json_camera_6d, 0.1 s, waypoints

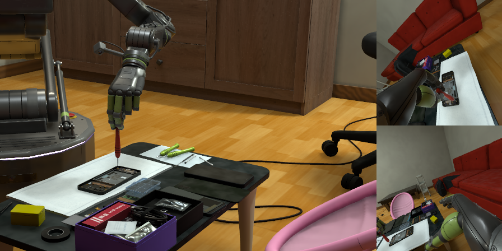R -567 -84 1221, 84 45 30, 31 6 -95, 96, tips 15 -12 123, 21 106 124, 4 106 125, -13 107 122, -28 104 102. L -167 -5 1426, -7 98 18, 20 -17 97, 0, tips 13 -41 124, 24 -56 126, 6 -54 125, -11 -43 56, -22 -42 51. Camera 796, 2 -96 -28
{"right": {"position": [-0.567, -0.084, 1.221], "rotation": [0.441, -0.892, 0.093, 0.312, 0.055, -0.948], "gripper": 0.096, "thumb": [0.015, -0.012, 0.123], "index": [0.021, 0.106, 0.124], "middle": [0.004, 0.106, 0.125], "ring": [-0.013, 0.107, 0.122], "little": [-0.028, 0.104, 0.102]}, "left": {"position": [-0.167, -0.005, 1.426], "rotation": [-0.978, -0.101, 0.183, 0.198, -0.168, 0.966], "gripper": 0.000, "thumb": [0.013, -0.041, 0.124], "index": [0.024, -0.056, 0.126], "middle": [0.006, -0.054, 0.125], "ring": [-0.011, -0.043, 0.056], "little": [-0.022, -0.042, 0.051]}}

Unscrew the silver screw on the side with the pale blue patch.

{"right": {"position": [-0.567, -0.084, 1.221], "rotation": [0.442, -0.892, 0.094, 0.312, 0.055, -0.948], "gripper": 0.096, "thumb": [0.015, -0.012, 0.123], "index": [0.021, 0.106, 0.124], "middle": [0.004, 0.106, 0.125], "ring": [-0.013, 0.107, 0.122], "little": [-0.028, 0.104, 0.102]}, "left": {"position": [-0.168, -0.005, 1.426], "rotation": [-0.992, -0.007, -0.128, -0.125, -0.180, 0.976], "gripper": 0.000, "thumb": [0.016, -0.051, 0.121], "index": [0.022, -0.048, 0.123], "middle": [0.006, -0.052, 0.124], "ring": [-0.011, -0.044, 0.056], "little": [-0.022, -0.042, 0.051]}}
